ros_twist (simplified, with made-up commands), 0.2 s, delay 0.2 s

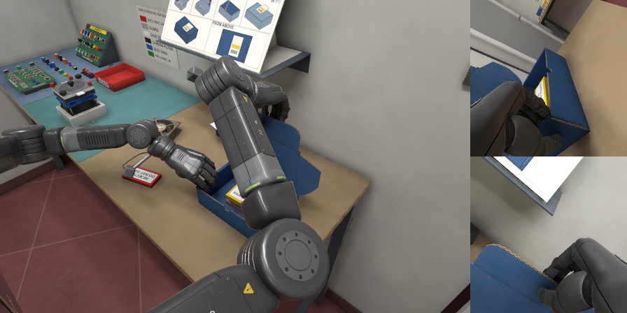R 651 -50 260, 27 0 -96, 96 0 27, 1, tips 15 36 125, 21 52 126, 4 52 126, -13 52 122, -28 55 109. L 532 64 53, 38 -23 -89, -3 96 -26, 10, tips 15 -32 125, 21 -55 126, 4 -58 126, -13 -62 122, -28 -54 109. Base. Camera 167 -395 643, 56 52 -64, 66 -75 -3

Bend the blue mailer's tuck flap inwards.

right_twist: {linear: {x: 0.000, y: 0.000, z: 0.000}, angular: {x: 0.00, y: 0.00, z: 0.00}}
right_gripper: {position: 0.000}
right_thumb: {thumb_x: 0.000, thumb_y: 0.030, thumb_z: -0.009}
right_index: {index_x: -0.005, index_y: -0.013, index_z: -0.006}
right_middle: {middle_x: 0.000, middle_y: -0.007, middle_z: -0.005}
right_ring: {ring_x: 0.000, ring_y: 0.000, ring_z: 0.000}
right_little: {little_x: 0.002, little_y: -0.014, little_z: -0.003}
left_twist: {linear: {x: 0.000, y: 0.000, z: 0.000}, angular: {x: 0.00, y: 0.00, z: 0.00}}
left_gripper: {position: 0.000}
left_thumb: {thumb_x: 0.005, thumb_y: -0.051, thumb_z: -0.020}
left_index: {index_x: -0.004, index_y: 0.025, index_z: -0.008}
left_middle: {middle_x: 0.000, middle_y: 0.016, middle_z: -0.006}
left_ring: {ring_x: 0.000, ring_y: 0.005, ring_z: 0.000}
left_little: {little_x: 0.000, little_y: 0.000, little_z: 0.000}
cmd_vel: {linear: {x: 0.000, y: 0.000}, angular: {z: 0.00}}
